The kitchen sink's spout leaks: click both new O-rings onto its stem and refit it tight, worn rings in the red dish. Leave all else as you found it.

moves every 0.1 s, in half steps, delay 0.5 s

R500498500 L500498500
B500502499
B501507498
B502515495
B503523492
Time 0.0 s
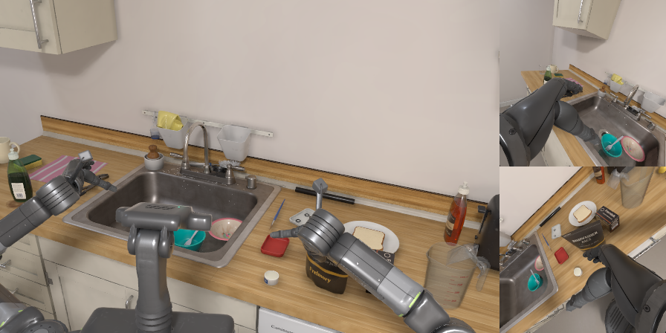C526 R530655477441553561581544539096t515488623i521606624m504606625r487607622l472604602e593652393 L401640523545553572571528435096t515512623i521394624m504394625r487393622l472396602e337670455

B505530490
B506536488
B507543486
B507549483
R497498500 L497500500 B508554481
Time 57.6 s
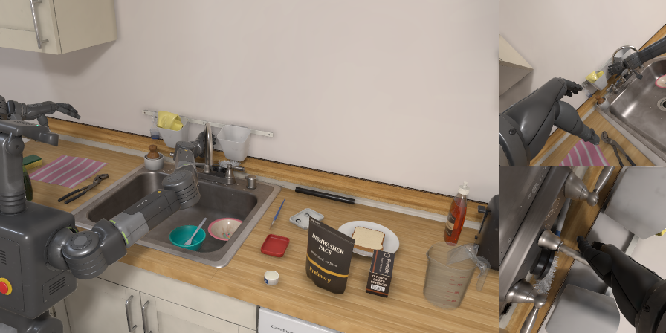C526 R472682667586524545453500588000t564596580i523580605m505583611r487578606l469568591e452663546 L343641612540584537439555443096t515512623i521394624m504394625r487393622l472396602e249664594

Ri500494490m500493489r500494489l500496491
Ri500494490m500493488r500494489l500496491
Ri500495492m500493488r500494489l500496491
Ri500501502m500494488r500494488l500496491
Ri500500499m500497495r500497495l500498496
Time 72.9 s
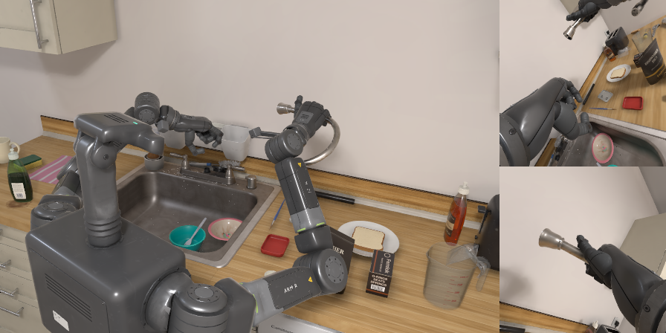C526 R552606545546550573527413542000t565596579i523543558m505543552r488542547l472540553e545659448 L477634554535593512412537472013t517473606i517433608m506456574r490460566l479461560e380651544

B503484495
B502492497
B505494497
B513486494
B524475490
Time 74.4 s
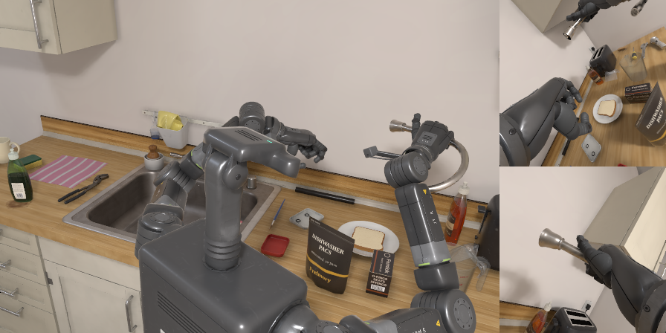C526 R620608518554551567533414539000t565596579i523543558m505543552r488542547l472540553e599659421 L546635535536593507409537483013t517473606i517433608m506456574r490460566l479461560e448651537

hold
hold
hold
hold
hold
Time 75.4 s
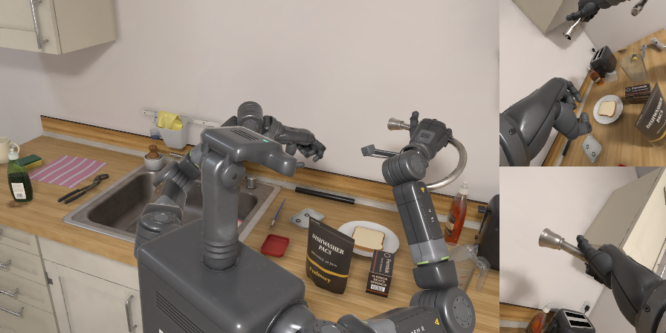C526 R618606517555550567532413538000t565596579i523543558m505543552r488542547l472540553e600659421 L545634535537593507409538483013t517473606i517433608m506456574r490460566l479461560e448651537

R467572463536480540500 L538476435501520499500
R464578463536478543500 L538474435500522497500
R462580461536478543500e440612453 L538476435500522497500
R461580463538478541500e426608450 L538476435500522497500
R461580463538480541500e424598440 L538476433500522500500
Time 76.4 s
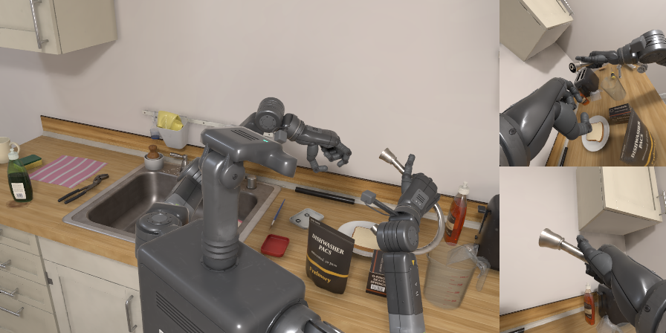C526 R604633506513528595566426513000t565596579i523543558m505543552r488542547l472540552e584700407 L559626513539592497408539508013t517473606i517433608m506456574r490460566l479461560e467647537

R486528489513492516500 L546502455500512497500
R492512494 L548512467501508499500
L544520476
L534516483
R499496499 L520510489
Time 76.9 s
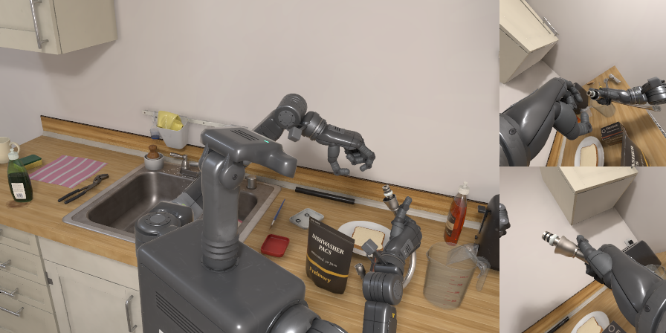C526 R594652498491496600587450506000t565596579i523543558m505543552r488542547l472540552e562718392 L569620496539592490412540525013t517473606i517433608m506456574r490460566l479461560e482642533

L507504496
hold
hold
hold
hold
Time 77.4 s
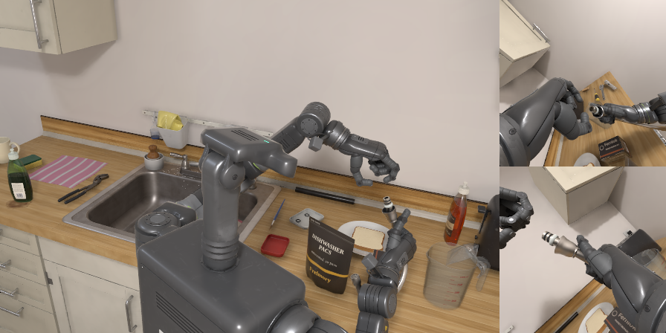C526 R592656496488489599590456506000t565596579i523543558m505543552r488542547l472540552e555721390 L581624488539591488414541531013t517473606i517433608m506456574r490460566l479461560e492643528

hold
hold
L496498499
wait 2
L499498499
hold
L500502497500500503500i500501500
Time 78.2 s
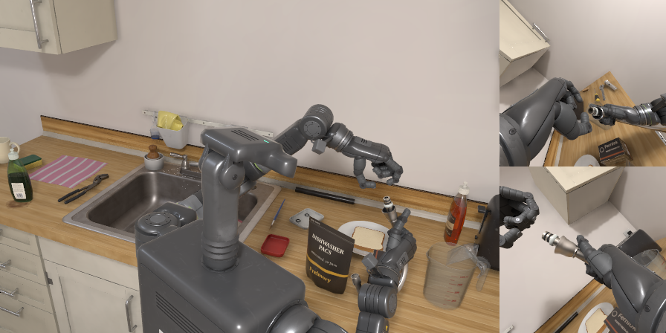C526 R592656496488490599590456506000t565596579i523543558m505543552r488542547l472540552e555721390 L582625487539591488414541531013t517473606i517433608m506456574r490460566l479461560e492643528

L503506497503500509500
L507512496505500517500
L511518494510500524500
L511520494510500524500
L509516494508500520500
L504510496506500511500
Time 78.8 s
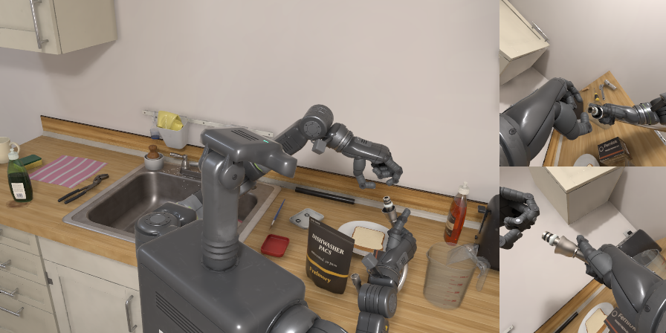C526 R592656496488490599590456506000t565596579i523543558m505543552r488542547l472540552e555721390 L582625487538592488413540531012t517473606i517434608m506456574r490460566l479461560e492643528

L500502497503498506500
hold
hold
hold
L500502497
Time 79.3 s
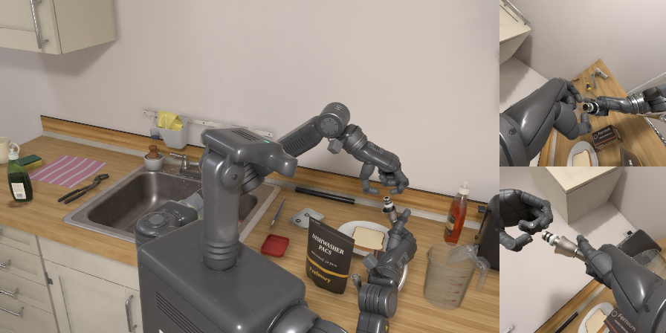C526 R593656496488490599590456506000t565596579i523543558m505543552r488542547l472540552e555721390 L584630487520598494408521533012t517473606i517434608m506456574r490460566l479461560e498637524

L503506497
L504510496
L504508496
L501506496
L500504497
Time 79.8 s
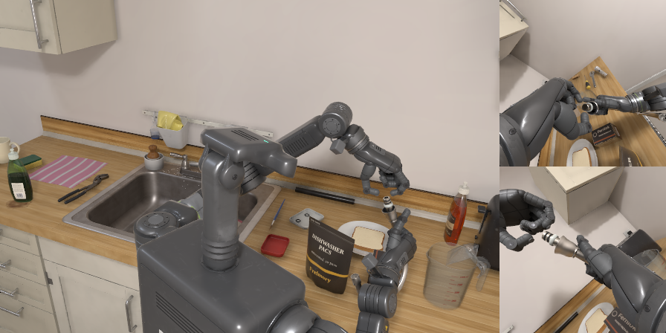C526 R592656496488490599590456506000t565596579i523543558m505543552r488542547l472540552e555721390 L584630487519598495407519532012t517473606i517434608m506456574r490460566l479461560e499636524

hold
hold
hold
L497498497t501495500i501505500
L497500497
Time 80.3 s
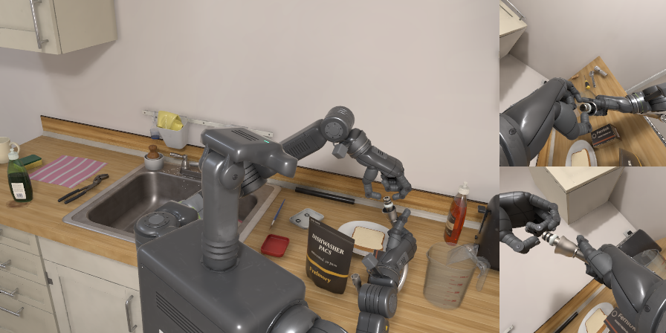C526 R592656496488490599590456506000t565596579i523543558m505543552r488542547l472540552e555721390 L586633486519598495407519532012t517473606i517434608m506456574r490460566l479461560e499638523

Lt500496500i500505500
Lt500498500i500505500
Lt500503500i501505500
Lt500499498i501504498m500500499r500500499l500500499
Lt500496498i501505497r500500498
Lt500495498m500500498l500500498
Lt501495498i501506497m500500498r500500498
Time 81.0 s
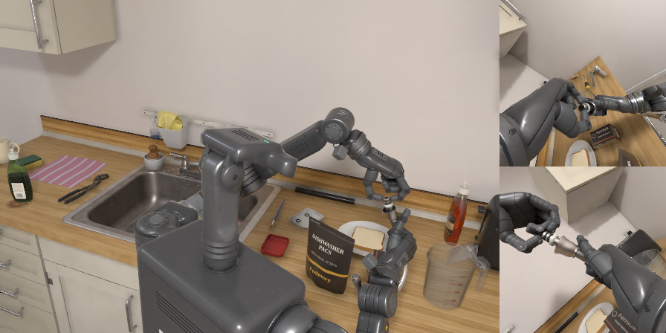C526 R592656496488490599590456506000t565596579i523543558m505543552r488542547l472540552e555721390 L586634486519598495407519532006t518468606i518439608m506456574r490460566l479461560e499638523

Li501507496m500500498l500500498
Lt500495498i501508496r500500498
Lt500494498i501509496m500500499
Rl500501498
Lt501493496i502510495m500500499
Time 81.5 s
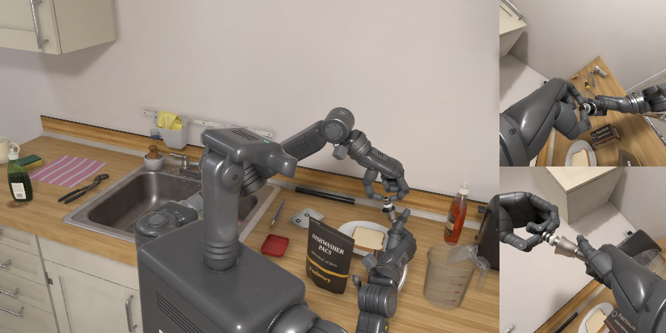C526 R592656496488490599589456506000t565596579i523543558m505543552r488542547l472540552e555721390 L586633486519598495407519532005t518468606i518440608m506456573r490460565l479461558e499638523

hold
Lt501491496i502511494m500500499l500499499
hold
L497498500499502493500t501490495i503512493m500500499r499499499
L496498499497502489500
L496498499497500491500t501489494i502513492
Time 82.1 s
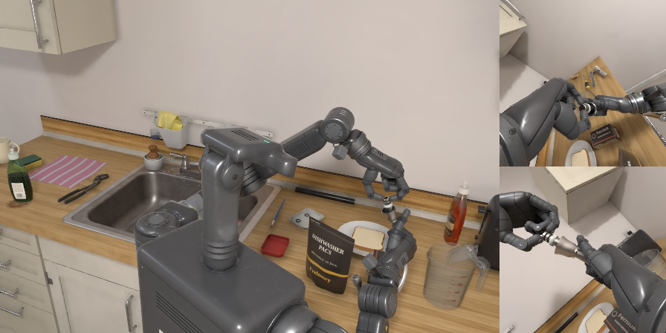C526 R592656496488490599589456506000t565596579i523543558m505543552r488542547l472539552e555721390 L586633486519598495407519532004t518468606i518440608m506456570r490460562l479461557e499638523

Lt500487494i501514492m500500499r500500499
hold
Lt502486493i503515491l501500499
hold
Lt502485492i503516490r500499499
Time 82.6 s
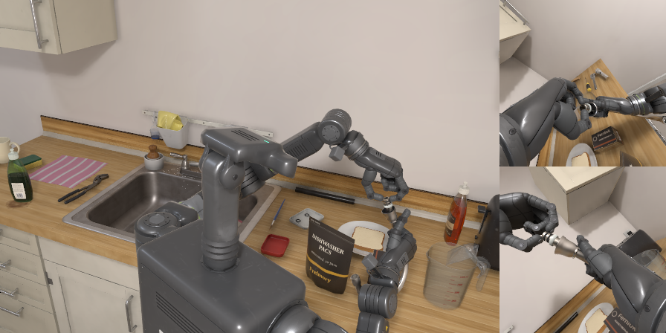C526 R592656496488489599589456506000t565596579i523543557m505543552r488542547l472539552e555721390 L586633486523597494409524533004t519467606i521441608m506456569r490459562l478460556e498640524

hold
L497498500497500494500t502484491i504517489m500500499
L497498500496500490500
L497500500497500491500t502482490i504518488r500500499l500500499
hold
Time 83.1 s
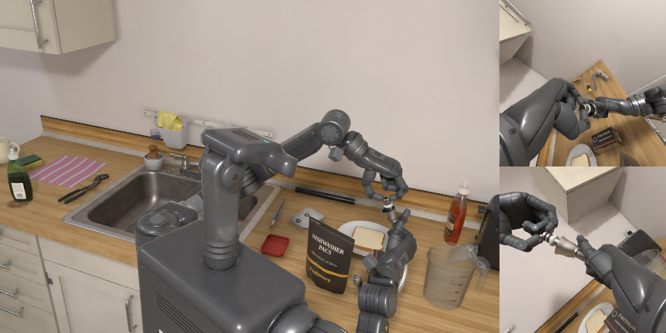C526 R592656496488490599589456506000t565596579i523543557m505543552r488542547l472539552e555721390 L586633486524597494409525533004t517467607i518441609m506456568r490459561l479460555e498640524

Lt503482490i505520487
Lt503481489i505520486m500499499
hold
Lt503480488i505521485
hold
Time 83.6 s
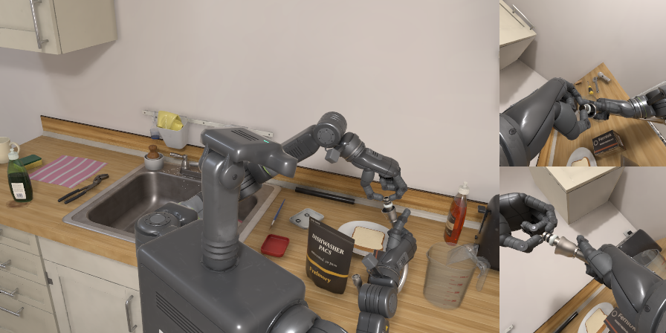C526 R592656496488490599589456507000t565596579i523543558m505543552r488542547l472539552e556720390 L586633486528596492410529532004t517467606i518441609m506456567r490458560l479460554e497643525

L497498500499500493500t503479487i505522484r500499499
L496498499497500489500
Lt503478487i505523483m500500499l500499499
L497498500
Lt503477486i505524481r500500499
hold
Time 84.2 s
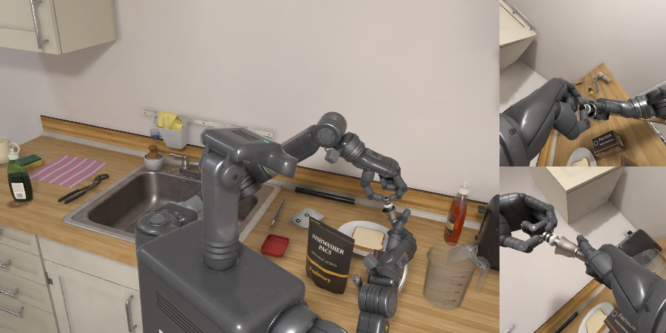C526 R592656496488490599590456507000t565596579i523543558m505543552r488542547l472539552e556720390 L586633486529595492410530532004t517467606i518441609m506455566r490459559l478460554e497643525

Lt503476485i505525480m500500499
hold
L499498499499500499500t504475484i506526479l501500499
L499498499499500496500
L499498499499500493500t504475483i506526477r500499499
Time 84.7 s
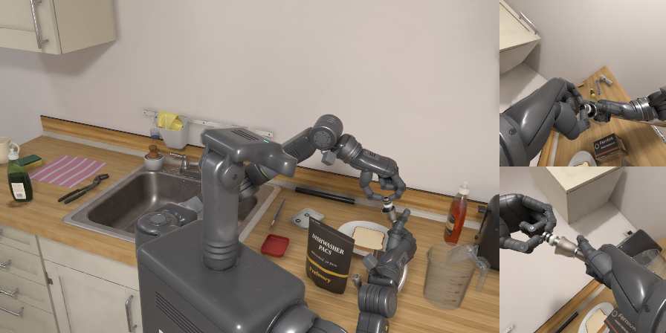C526 R592656496488490599589456506000t565596579i523543558m505543552r488542547l472539552e555721390 L586633486533594490412534532004t517467606i519441609m506455565r490458558l478459553e495645526

hold
L497498497499500496500t504474482i507527476m500500499
L497498497
Lt504473482i507528475
hold
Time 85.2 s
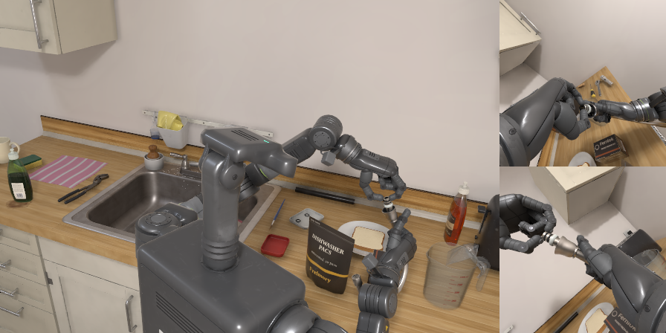C526 R592656496488490599590456506000t565596579i523543558m505543552r488542547l472539552e556721390 L586633486534593490412536532004t517467606i518440610m506455564r490458558l479459552e495646526

Lt504473481i507529474r499500499l500500499
hold
L499498499497500494500
L497498500496500490500
hold
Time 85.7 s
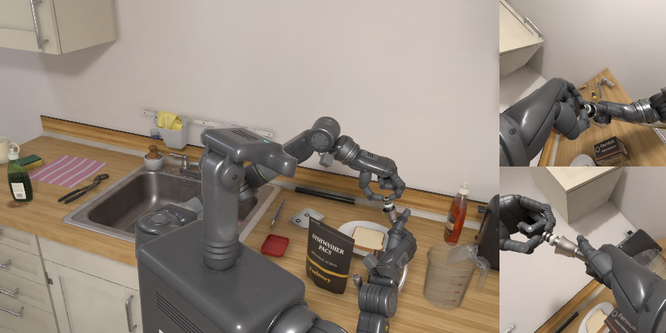C526 R592656496488490599590456507000t565596579i523543558m505543552r488542547l472539552e556720390 L586633486536592489413538532003t517466606i518440610m506455564r490457557l479459552e494647527

Li507530473m500499499
hold
hold
Lt502485492i503518488
Lt500501500i500501500m500501501
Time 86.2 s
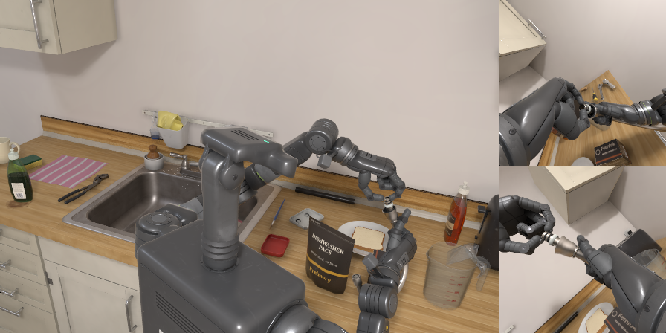C526 R593656496488489599590456507000t565596579i523543558m505543552r488542547l472539552e556720390 L586633486539591487414541531003t517466606i518440610m506455564r490457556l478459551e493649527

Li500499500
Lt500502500i499498500
Lt500502500i500497500
Lt500503500i500497499
Lt500504500i499496499m500501504r500501502l500500502
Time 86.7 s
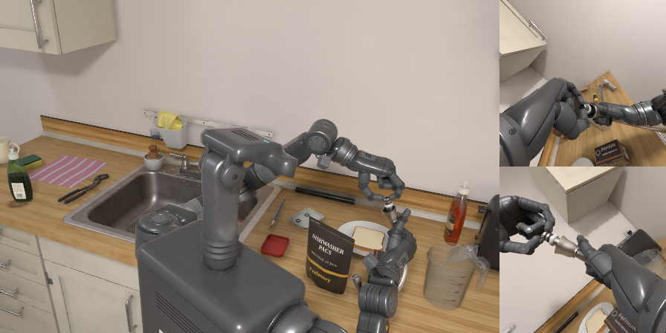C526 R592656496488490599590456507000t565596579i523543558m505543552r488542547l472539552e556720390 L586633486540591487415542531003t518466606i519440610m506455563r490457556l478459551e493649527

Lt500502500i499497498m500500506r500502506l500501503
Li499499499m500500506r500500505l501502506
Lt500500501m500500506r500500503
Lr500500502l500500503
Lm500500503r500500502l500500502
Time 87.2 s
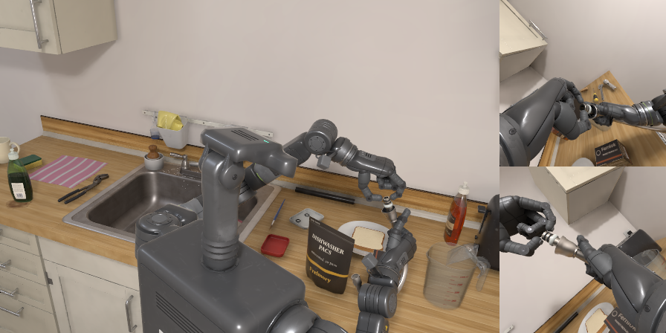C526 R592656496488490599590456506000t565596579i523543558m505543552r488542547l472539552e555721390 L586633486540591487415542531007t517469606i518437610m506456564r490457556l478459551e493649527

Lr500500502l500500502
Lr500500502
L499498499500500497500
L499500499499500496500r500501501l501500501
L499502499499500496500
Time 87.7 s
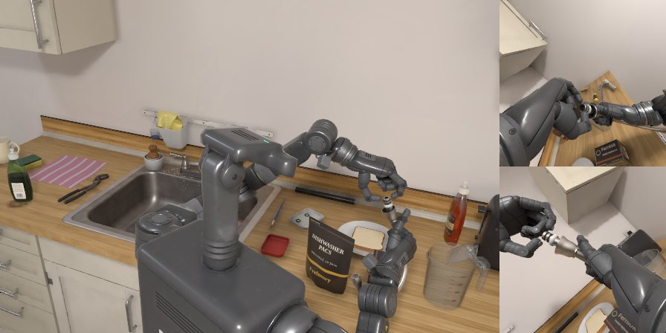C526 R592656496488490599590456506000t565596579i523543558m505543552r488542547l472539552e555721390 L586633486540591487415542531011t517471606i517434608m506456573r490459562l479461557e493650527

L499502499499500496500r500501501
L500502497
hold
hold
hold
Lt500495500i501506500
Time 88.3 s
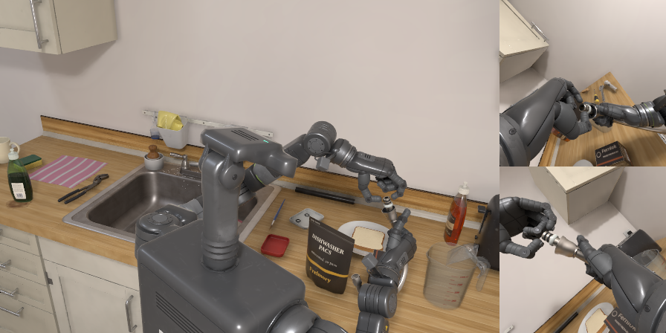C526 R592656496488490599590456506000t565596579i523543558m505543552r488542547l472539552e555721390 L586633486543589487416545531011t517471607i517434608m506456574r490459565l479461560e493651527

L499498501
Li501506500
Lt500503499i500501499
Lt501498498i501505497m500500499r500500499l500500499
Lt501493496i502508495m500500497r500500497l500500497
Lt501490495i502511494
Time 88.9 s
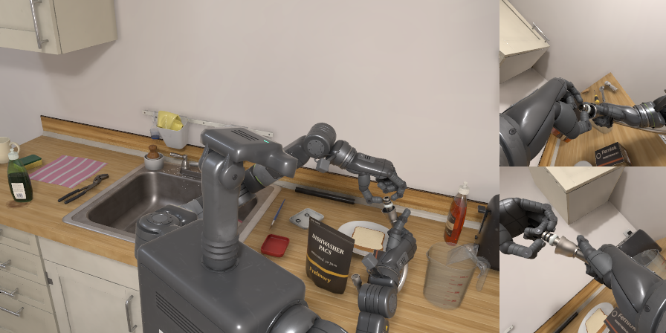C526 R592656496488490599590456506000t565596579i523543558m505543552r488542547l472539552e555721390 L586634486543589486416545530007t517469607i518437608m506456574r490460566l479461560e492652527

Lm500500497r500500497l501500497
Lt500489495i501512494m500500497r500500497
Lm500500497l501499498
Lm500500497r500500497l500500498
Lm500500497l500500498
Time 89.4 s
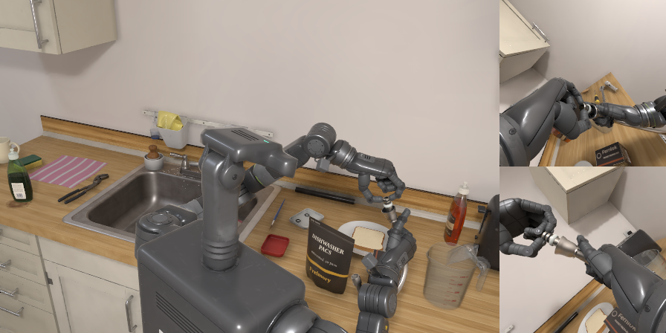C526 R592656496488490599589456506000t565596579i523543558m505543552r488542547l472539552e555721390 L587634486543589486416545530004t518468606i519440607m506456572r490460565l479461559e492652527

Lm500500497r500499497l500500498
hold
Lm500499498r500499498l500499498
hold
hold
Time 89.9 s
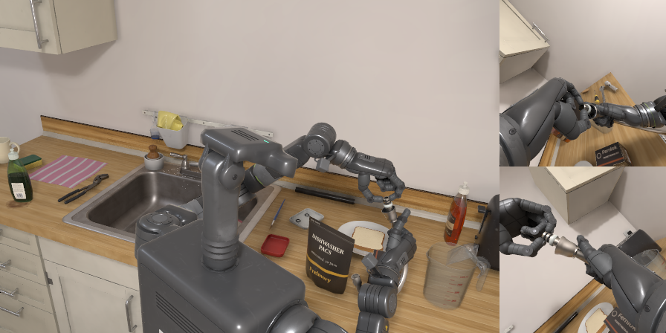C526 R592656496488490599590456506000t565596579i523543558m505543552r488542547l472539552e555721390 L587634486543589486416545530004t518467606i518440608m507456568r490460560l479460555e492652527

Lm500500499r500499499l500499499
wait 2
L497496497r499499500
L496494499
L496490499
L494490500
hold
Lt501488494i502512493
hold
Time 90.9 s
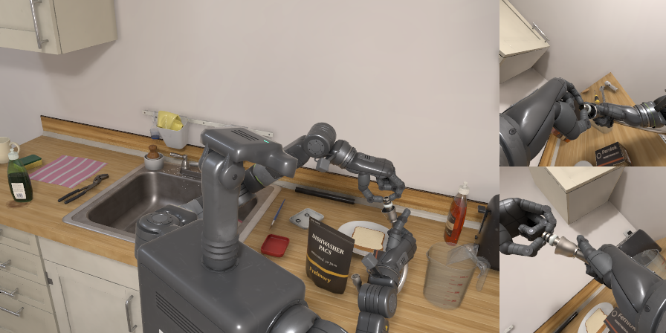C526 R592656496488490599590456506000t565596579i523543558m505543552r488542547l472539552e555721390 L586634486543589486416545530004t518467606i518440608m507455563r490458556l478458551e492652527

hold
Rl499501498 L496492499
L496490499
hold
Rl500501498
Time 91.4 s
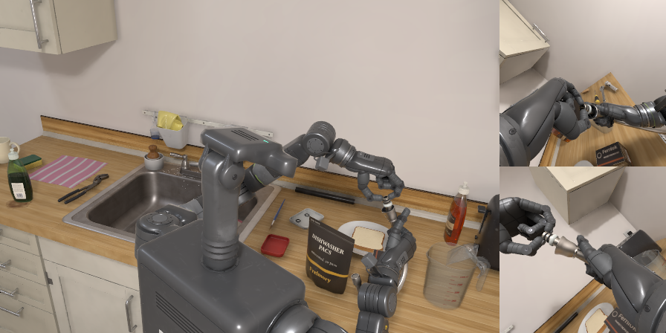C526 R592655496488490599589456506000t565596579i523543558m505543552r488542547l472539552e556720390 L586633486543589486416545530003t518467606i518441608m507455563r489458556l478458551e492651527

R499502499501498501500 L496492499
hold
R501502499
hold
L494490500
L494488500
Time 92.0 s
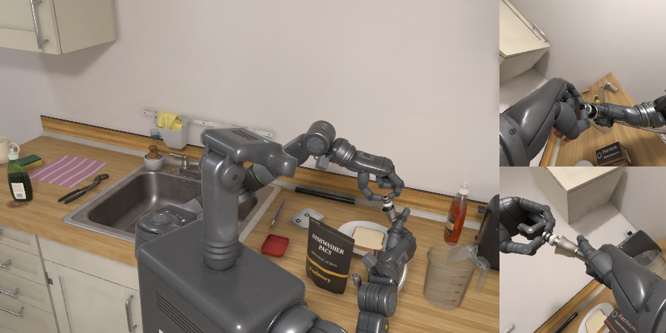C526 R592655496488490599589456506000t565596579i523543557m505543552r488542547l471539551e556720390 L586633486543589486416545531003t518467607i518441609m507455563r489458556l478458551e492651527

hold
R500502497
hold
hold
L494488500
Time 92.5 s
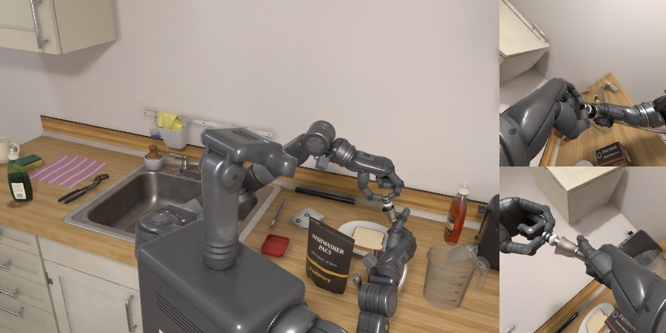C526 R592655496488490599589455507000t565596579i523543557m505543552r488542547l471539551e556720390 L586633486543589486416545531003t518466607i518441609m507455563r489458556l478458551e492651527

L493486499
Le491488506
L494486500
hold
L494488500
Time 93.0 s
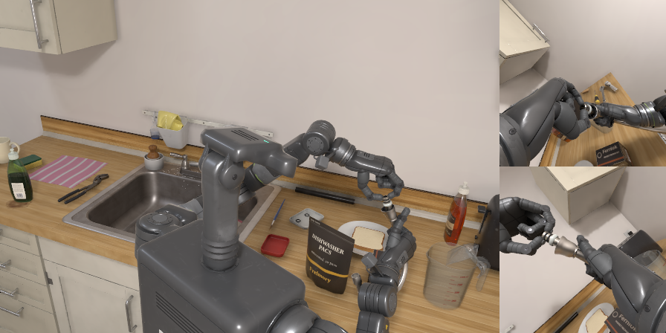C526 R592655496488490599589455507000t565596579i523543557m505543552r488542547l472539551e556720390 L586632486543589486416545531003t518466607i518441609m507455563r489458556l478458551e492651527

hold
L494486500
L493484501
hold
hold
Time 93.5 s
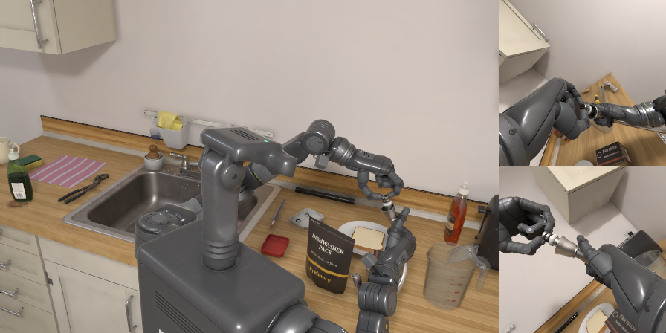C526 R592655496488490599589455507000t565596579i523543557m505543552r488542547l472539551e556720390 L586632486543589486416545531003t518466607i518441609m507455563r489458556l478458551e491650528

L494484500
hold
hold
L492484500
L492482500i503513492
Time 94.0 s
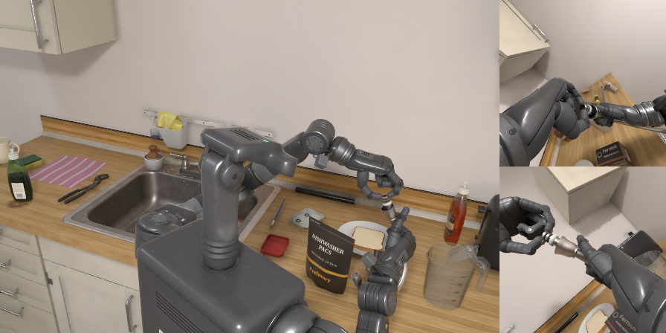C526 R592655496488490599589455507000t565596579i523543557m505543552r488542547l472539551e556720390 L585632487543589486416545531003t518466607i518441609m507455563r489458556l478458551e491649528

Lt501490494i503512493
Lt501492495i501510494
Lt501493496i498508495m500500501r500500501l501500501
Lt501496498i498504497m500500503r500500502l501501502
L499498499m500501504r500501503l501501503
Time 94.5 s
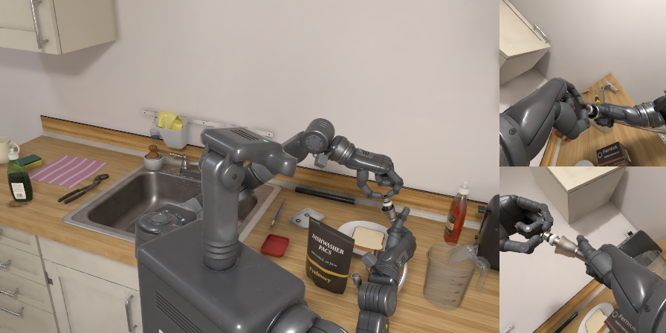C526 R592656496488491599589456507000t565596579i523543557m505543552r488542547l472539551e556720390 L585630487544589486416546530003t518466607i518441609m507455563r489458556l478458551e491649528

hold
Lt501495497i501505497m500501502r500501502l500501502
Li501506497
Lt501494497m500499499r500499499l500500499
Lm500499498r500499498l501499498
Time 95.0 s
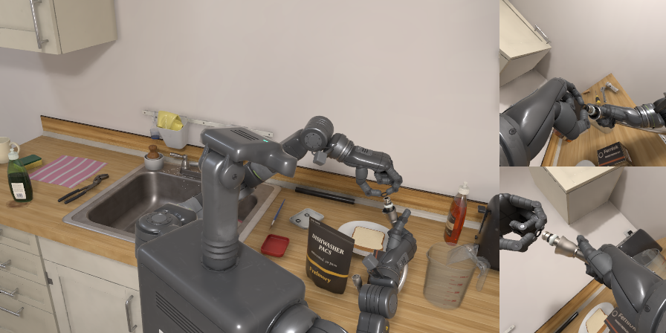C526 R592656496487489599590456507000t565596579i523543557m505543552r488542547l472539551e555720390 L585630487543589486416545530003t517467607i519442609m507455565r490458558l478459552e491648528

Lt501495497m500500497r500499497l501499498
Li501505497m500500497l500499498
Lt501496498
L496496499i500504498m500499500
L493490501m500500501l501500501
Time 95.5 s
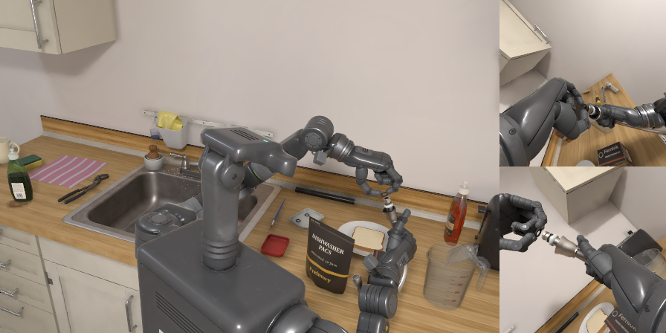C526 R592656496487489599590456507000t565596579i523543557m505543552r488542547l472539551e555720390 L585630487543589486416545530003t517467607i519442608m507456567r490458559l478460554e491648528

L481484510500494500500r500500501
L469484522497484503500t500497498i501504498m500500501
L451492539497472506500
L436502557496460510500m500500501
L423512570496450513500
